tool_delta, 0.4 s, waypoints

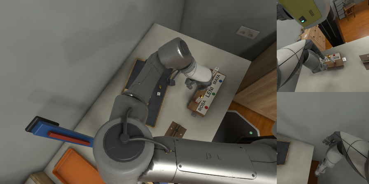R 186 317 532, 0 100 0, -64 0 77, 104, tips 9 -10 133, 25 112 135, 7 113 135, -11 113 131. L 168 597 227, 2 100 -2, -97 2 24, 11, tips 15 -32 134, 17 -69 136, 7 -47 80, -11 -44 71. Camera 778, -12 93 34, 99 13 0

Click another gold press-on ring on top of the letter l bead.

R500500500i500500500 L476586549498499446501t499501500i499499500m500500500r500500500
